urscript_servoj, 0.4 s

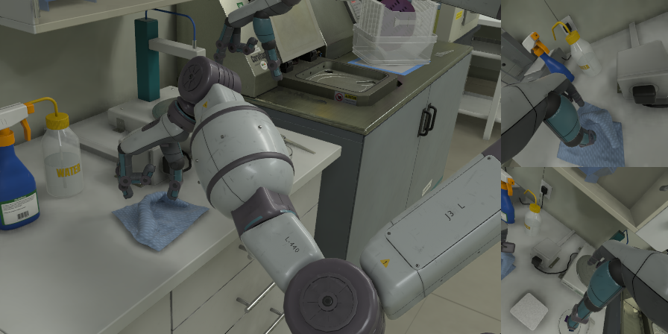R joints 117 29 -83 110 -122 90 -101, 713 37 233, 0 0 -100, 100 0 0, 85, tips 21 -14 152, 22 129 153, 8 55 93. L joints 62 43 -31 108 26 -97 57, 756 327 53, -1 0 -100, -88 -47 1, 41, tips 22 -15 153, 21 -100 154, 9 -54 93. Torso joints 472. Camera 166 1066 594, 40 -79 -46, -88 -48 5
servoj([2.0355, 0.5064, -1.4557, 1.9222, -2.1216, 1.5745, -1.7580]) # right
rq_move(72) # right
set_thumb([0.021, -0.014, 0.152]) # right
set_index([0.022, 0.129, 0.153]) # right
set_middle([0.008, 0.055, 0.093]) # right
servoj([1.0794, 0.7534, -0.5435, 1.8885, 0.4452, -1.6991, 1.0005]) # left
rq_move(166) # left
set_thumb([0.022, -0.015, 0.153]) # left
set_index([0.021, -0.100, 0.154]) # left
set_middle([0.009, -0.054, 0.093]) # left
set_torso([0.472])

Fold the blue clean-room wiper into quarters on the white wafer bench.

set_middle([0.009, 0.055, 0.094]) # right
servoj([1.0415, 0.7594, -0.5528, 1.8733, 0.4288, -1.6421, 1.0046]) # left
rq_move(164) # left
set_index([0.021, -0.102, 0.154]) # left
set_middle([0.008, -0.054, 0.093]) # left
